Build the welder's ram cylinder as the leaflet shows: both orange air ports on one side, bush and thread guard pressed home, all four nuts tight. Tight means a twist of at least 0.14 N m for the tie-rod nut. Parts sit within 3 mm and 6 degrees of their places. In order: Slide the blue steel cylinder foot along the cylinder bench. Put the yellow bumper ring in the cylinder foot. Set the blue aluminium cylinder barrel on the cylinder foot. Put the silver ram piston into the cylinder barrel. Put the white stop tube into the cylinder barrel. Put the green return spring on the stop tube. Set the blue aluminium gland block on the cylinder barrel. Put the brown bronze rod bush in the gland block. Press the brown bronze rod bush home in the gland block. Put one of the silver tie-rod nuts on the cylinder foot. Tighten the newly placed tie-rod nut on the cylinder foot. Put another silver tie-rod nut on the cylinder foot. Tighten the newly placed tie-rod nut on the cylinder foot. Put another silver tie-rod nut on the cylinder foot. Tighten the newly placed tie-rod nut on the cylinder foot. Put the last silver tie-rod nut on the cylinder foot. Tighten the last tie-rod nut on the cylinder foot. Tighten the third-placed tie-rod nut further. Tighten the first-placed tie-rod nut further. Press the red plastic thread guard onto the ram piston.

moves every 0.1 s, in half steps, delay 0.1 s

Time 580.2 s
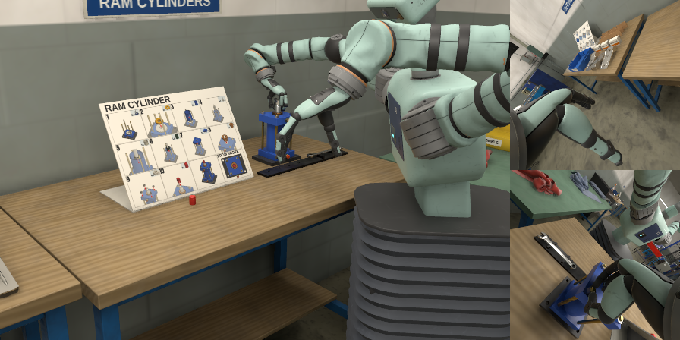C519 R520605702500600500562500422002t512528590i516549591m506537557e568550693 L523567463500600500596500527081t513510603i518411604m503410605e618527451

Rt504509496i501491495m500500498
R504500503502500502500t504507497i499492496m500500498
Rt504505497i500494496m500500498
R502500502500500500500i500494497m500501498
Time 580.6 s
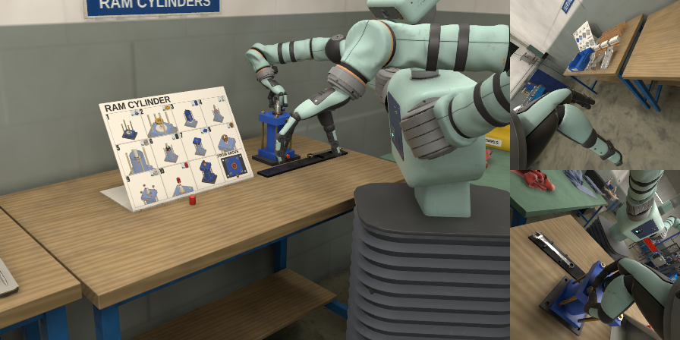C519 R520605703500600501561501421002t513528590i516549592m506537554e569550693 L523567463500600500596500527081t513510603i518411604m503410605e618527451

Rt504504498i500495497
hold
Rt502503499i501496498
Rt500501500i500499500
R502498502500492500500t499500500i500501500
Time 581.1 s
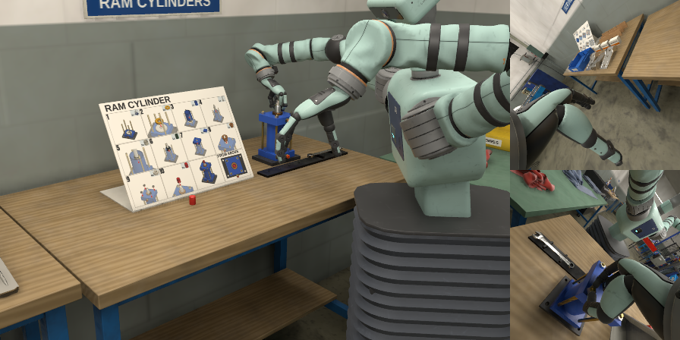C519 R520605703500600500561500421003t514528590i515550591m506538553e569551693 L523567463500600500596500527081t513510603i518411604m503410605e618527451

R504498501500466500500t499498500
R504500501500440502500t500497500i500502500
R502498498500428500500t500496501i500503500
R502496498500432500500t500496500i500504500
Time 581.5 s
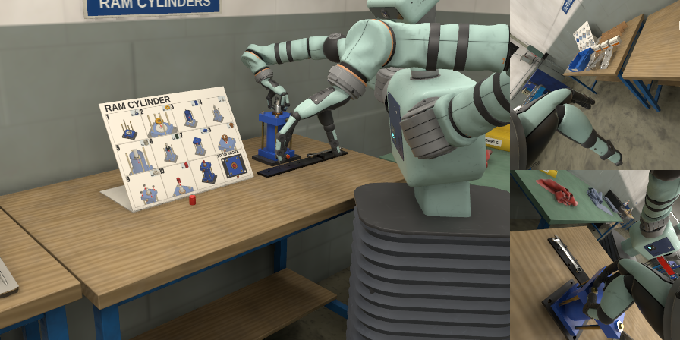C519 R520605703500600500587500450007t513525590i515552591m506538553e566548691 L523567463500600500596500527081t513510603i518411604m503410605e618527451

R502496500500458500500t500498500i500504500
Ri499503500m500499502
Rm500499505
Rt501499501
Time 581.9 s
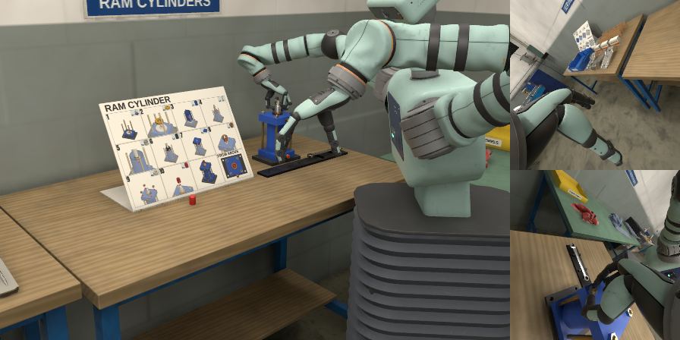C519 R520605703500600500594500467010t513523590i514556591m506537555e565546690 L523567463500600500596500527081t513510603i518411604m503410605e618527451

Rm500500505
Rm500500505
R504498497500494500500
R504498499500464500500
